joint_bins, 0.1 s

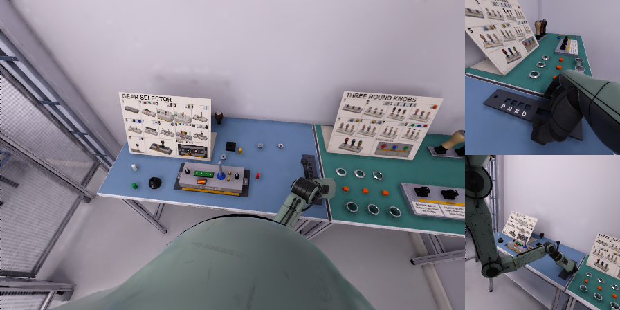R joints 32 1 109 -16 -66 69, 540 -315 875, 54 4 -84, 1 -100 -3, 36, tips 20 18 137, 20 94 138, 8 52 89, -14 49 80. Torso joints 677. Base. Camera 102 8 1647, 58 6 -81, 11 -99 0

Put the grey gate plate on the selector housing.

128 128 127 128 129 128 80 128 128 128 128 128 128 128 128 128 128 128 128 128 128 128 128
